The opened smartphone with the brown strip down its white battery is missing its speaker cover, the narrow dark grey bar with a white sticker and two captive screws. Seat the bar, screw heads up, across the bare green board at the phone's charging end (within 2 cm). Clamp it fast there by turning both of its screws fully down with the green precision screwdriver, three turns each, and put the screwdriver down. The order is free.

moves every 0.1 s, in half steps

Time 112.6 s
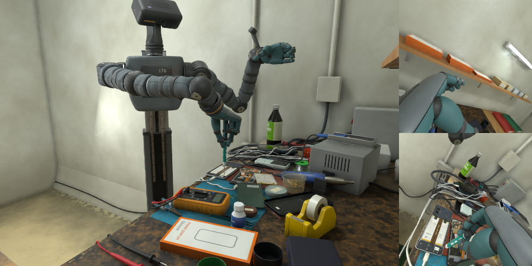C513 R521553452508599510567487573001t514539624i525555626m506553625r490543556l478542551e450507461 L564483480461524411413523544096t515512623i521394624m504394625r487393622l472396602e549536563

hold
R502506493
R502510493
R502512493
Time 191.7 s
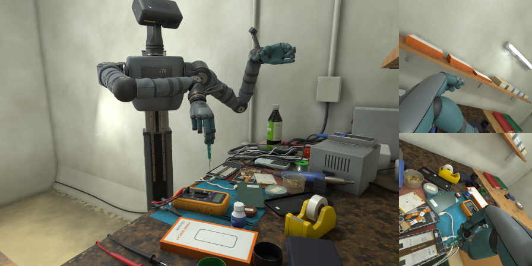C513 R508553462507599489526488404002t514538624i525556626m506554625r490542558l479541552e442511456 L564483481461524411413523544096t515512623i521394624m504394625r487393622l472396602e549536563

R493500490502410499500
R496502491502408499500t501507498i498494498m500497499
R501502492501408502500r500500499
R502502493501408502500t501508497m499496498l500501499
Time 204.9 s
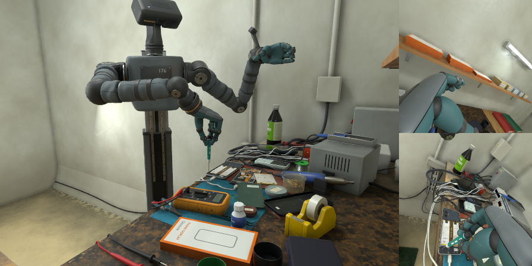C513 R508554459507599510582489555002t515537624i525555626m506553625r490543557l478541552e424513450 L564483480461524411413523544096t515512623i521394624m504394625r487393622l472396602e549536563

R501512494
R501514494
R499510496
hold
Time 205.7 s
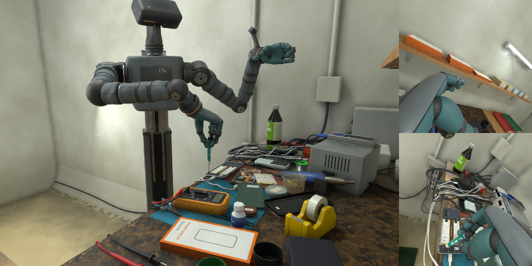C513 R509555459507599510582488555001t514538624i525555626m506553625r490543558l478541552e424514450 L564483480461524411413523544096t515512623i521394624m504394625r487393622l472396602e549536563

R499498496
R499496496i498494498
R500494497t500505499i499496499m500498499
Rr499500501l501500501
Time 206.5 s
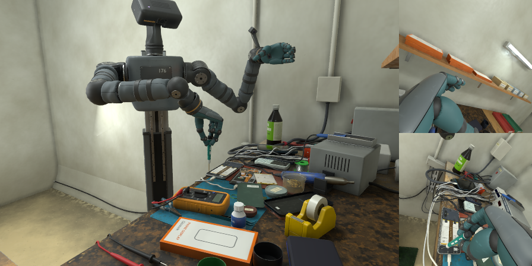C513 R509554459507599510582489555002t514538624i525556626m506553625r489542557l478541552e424513450 L564483480461524411413523544096t515512623i521394624m504394625r487393622l472396602e549536563

R500506497
R500510497r500500501l500499501
R500514497
hold
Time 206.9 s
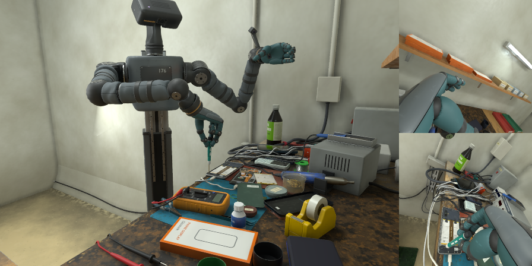C513 R509555459507599510582489555002t514538624i525555626m506553625r490542558l478541553e424514450 L564483480461524411413523544096t515512623i521394624m504394625r487393622l472396602e549536563

hold
Rt500506498i498495498
Rt500507498m500497498r500500499l501501499
R499506496500504500500r500500498
R498508497500528500500t501508498l500501498
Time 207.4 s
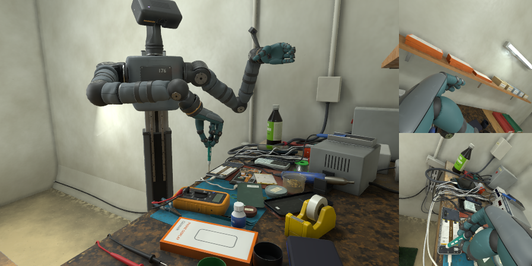C513 R509555459507599510583488554002t514538624i524555626m506553624r490542558l478541552e424514450 L564483480461524411413523544096t515512623i521394624m504394625r487393622l472396602e549536563

R494508499498556501500m500497499r500501498e449476486
R493506500500566500500
R494506502502564499500e458474492
R494506502503564500500e476498498
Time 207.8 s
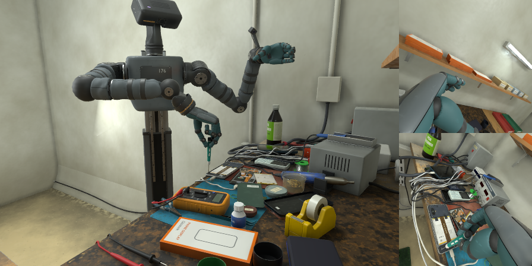C513 R508556459511599505598489514001t514538624i524556626m506553625r490543556l478542551e414509448 L564483480461524411413523544096t515512623i521394624m504394625r487393622l472396602e549536563

R496506501500566500500e487518503
R496506501500568500500
R498504501502570499500
R500500503500570497500
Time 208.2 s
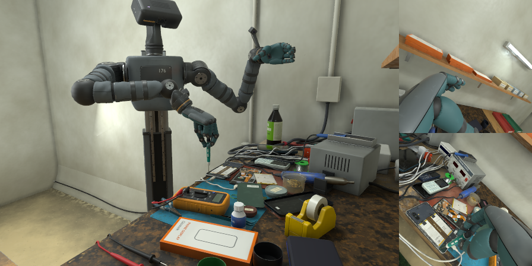C513 R508556460512599500593489465002t514538624i524556626m506553625r490543556l478542551e414514449 L564483480461524411413523544096t515512623i521394624m504394625r487393622l472396602e549536563

R500500503499570498500
R498500501500570500500
R501500502500570500500
R501502502500570500500e578508523
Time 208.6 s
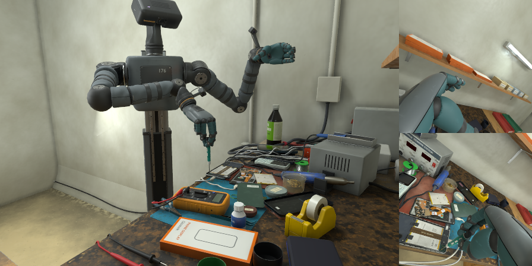C513 R508556461511599494562488423002t514538624i524556626m506553625r490543556l478542551e426518452 L564483480461524411413523544096t515512623i521394624m504394625r487393622l472396602e549536563

R500504503500570500500e582500528
R501504502500568500500e580488529
R501502502500568500500e578482533
R500502500500548500500
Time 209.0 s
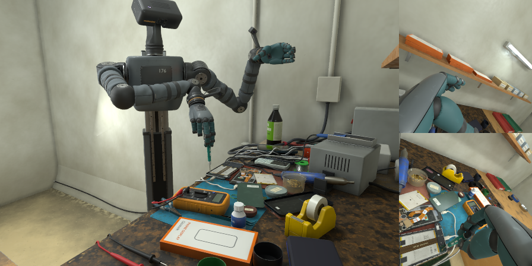C513 R508556462507599489516488402002t514538624i524556626m506553625r490543556l478542551e442517458 L564483480461524411413523544096t515512623i521394624m504394625r487393622l472396602e549536563

R500504500500520500500
R498504497t500505499i499496499m500497499
Rr500499501l501500501
Rm500498499r500499502
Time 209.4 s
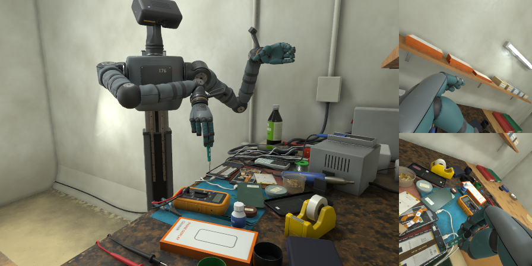C513 R508556462506599488507488401002t514538624i525556626m506553625r490543556l478542551e444517459 L564483480461524411413523544096t515512623i521394624m504394625r487393622l472396602e549536563

Rt500505498l501499502
hold
R500502500
hold
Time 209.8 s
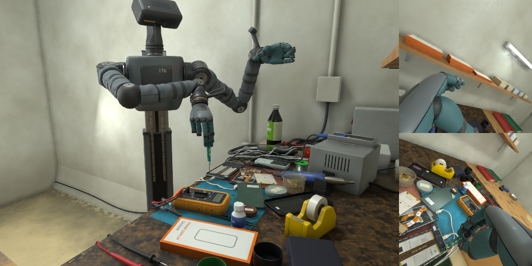C513 R508556462506599488507488401002t514538624i525556626m506553625r490542558l478541553e444517459 L564483480461524411413523544096t515512623i521394624m504394625r487393622l472396602e549536563

hold
R499490496e509478498
R501480494501496502500e508462494
R508482491501486502500e502468493
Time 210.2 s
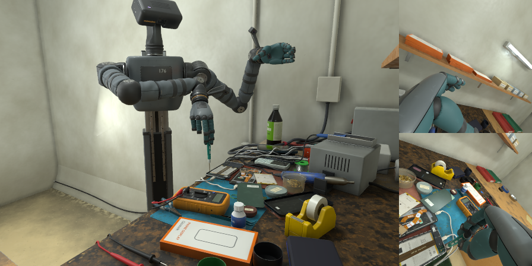C513 R508553462506599488508488401002t514538624i525556626m506553625r490542558l478541553e445513458 L564483480461524411413523544096t515512623i521394624m504394625r487393622l472396602e549536563

R516490485501476502500e494480492
R520496480501470502500e487486490
R522500476503468500500e488488491
R523502477503468500500e484488489
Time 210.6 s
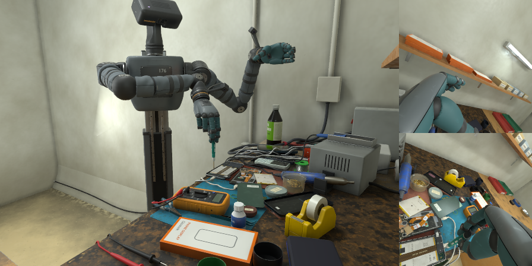C513 R513551459506599491529489405002t514538624i525556626m506553625r490542558l478541553e441509456 L564483480461524411413523544096t515512623i521394624m504394625r487393622l472396602e549536563

R523502477501468502500
R524502479501468502500
R523500477503466500500
R523500477503466500500
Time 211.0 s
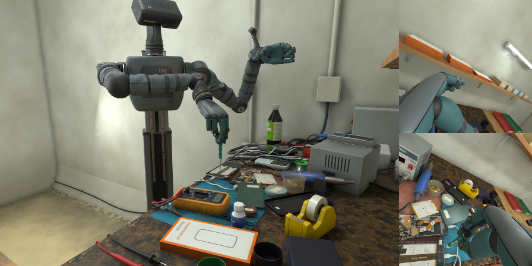C513 R518551455507600494552491415002t514538624i525556626m506553625r490542558l478541553e438508454 L564483480461524411413523544096t515512623i521394624m504394625r487393622l472396602e549536563

R523500477501468502500
R523502480501468502500
R523504480501468502500
R520508480502468499500
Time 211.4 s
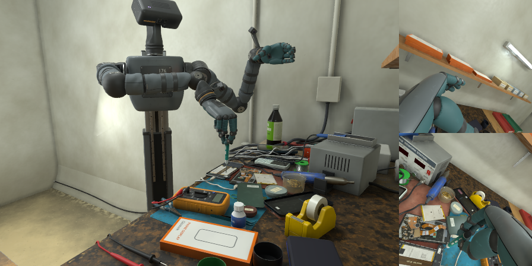C513 R523551450506600497571493430002t514538624i525556626m506553625r490542558l478541553e436508453 L564483480461524411413523544096t515512623i521394624m504394625r487393622l472396602e549536563

R519510483502470499500
R516510485500476500500
R512508489500482500500
hold
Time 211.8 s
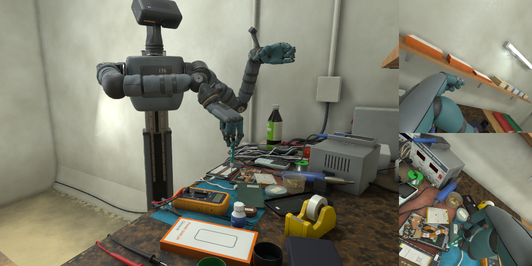C513 R527553448507600498583494444002t514538624i525556626m506553625r490542558l478541553e436509453 L564483480461524411413523544096t515512623i521394624m504394625r487393622l472396602e549536563

hold
R500502497499500498500
hold
hold
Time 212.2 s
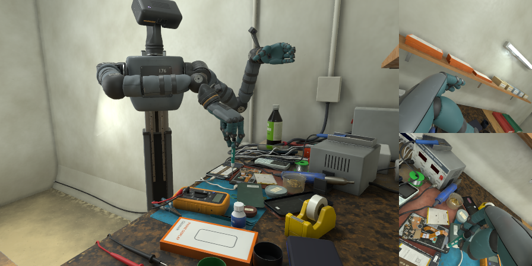C513 R527553448507600498583493445002t514538624i525556626m506553625r490542558l478541553e436509453 L564483480461524411413523544096t515512623i521394624m504394625r487393622l472396602e549536563

R497506500
R497508502
R497510502
R497510502
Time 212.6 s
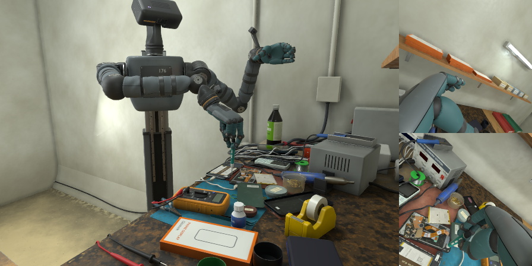C513 R527554449507600498583493445002t514538624i525556626m506553625r490542558l478541553e436509453 L564483480461524411413523544096t515512623i521394624m504394625r487393622l472396602e549536563

R496508501501500502500
R494506502
R494506502
R491504502e495492496
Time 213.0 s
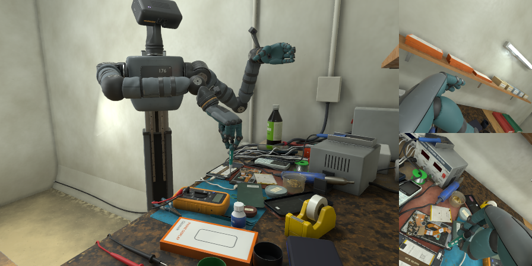C513 R526555450507600498583494445002t514538624i525556626m506553625r490542558l478541553e435510453 L564483480461524411413523544096t515512623i521394624m504394625r487393622l472396602e549536563

R491502502
R491502502
R491502502
R491502502
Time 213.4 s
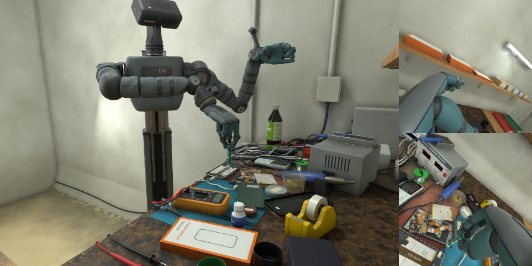C513 R524555451507600498583493445002t514538624i525556626m506553625r490542558l478541553e433509452 L564483480461524411413523544096t515512623i521394624m504394625r487393622l472396602e549536563

R491502502
R492504503
R492504503
R491502502
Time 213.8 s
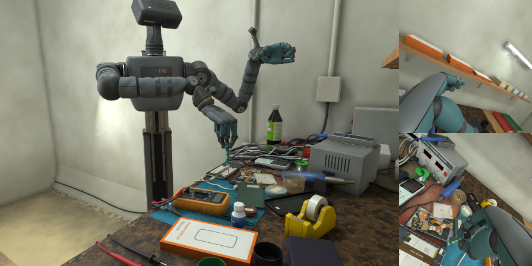C513 R522555452507600498583493445002t514537624i525556626m506553625r490542558l478541553e432509452 L564483480461524411413523544096t515512623i521394624m504394625r487393622l472396602e549536563

R491502502
R493502500
hold
R499502498
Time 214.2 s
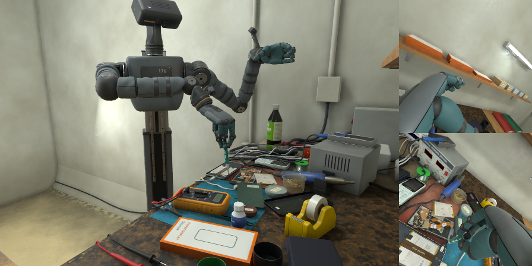C513 R521555452507600498583493445002t514537624i525556626m506553625r490542558l478541553e431510451 L564483480461524411413523544096t515512623i521394624m504394625r487393622l472396602e549536563

R499498498
R500492497
R502490496
R502492496
